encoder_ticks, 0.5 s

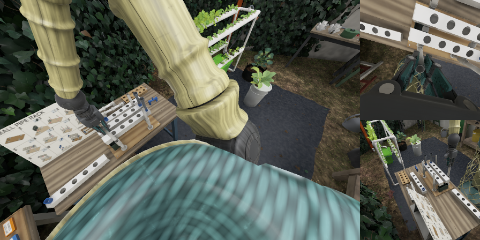R joints 140 3 22 120 -38 -27 57, 608 -63 294, 1 0 -100, -12 -99 0, 15. Torso joints 797. Base. Camera 92 -56 853, 34 -44 -83, -80 -60 0
3639,2078,2295,3419,1618,1745,2695,15,797,0,0,2048

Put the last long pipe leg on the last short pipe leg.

3591,2045,2270,3409,1608,1796,2707,0,797,0,0,2048
